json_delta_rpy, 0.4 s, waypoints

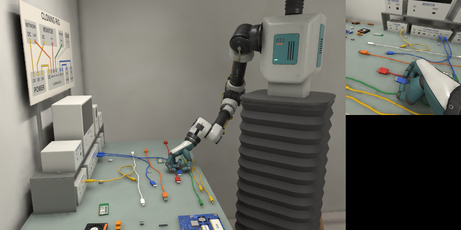R 273 -331 2, 40 32 -86, 62 -78 -1, 11, tips 18 28 106, 17 66 108, 6 44 74, -10 40 66, -22 39 60. Base. Camera 1148 259 470, -80 -57 -21, -58 82 0

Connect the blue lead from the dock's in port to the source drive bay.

{"arm": {"position": {"x": -0.9, "y": 1.6, "z": -3.3}, "thumb": {"thumb_x": 0.1, "thumb_y": -0.2, "thumb_z": -0.1}, "index": {"index_x": -0.1, "index_y": -0.7, "index_z": -0.2}, "middle": {"middle_x": -0.1, "middle_y": 0.4, "middle_z": -0.4}, "ring": {"ring_x": -0.1, "ring_y": 0.1, "ring_z": -0.6}, "little": {"little_x": 0.3, "little_y": 0.0, "little_z": 0.1}}}
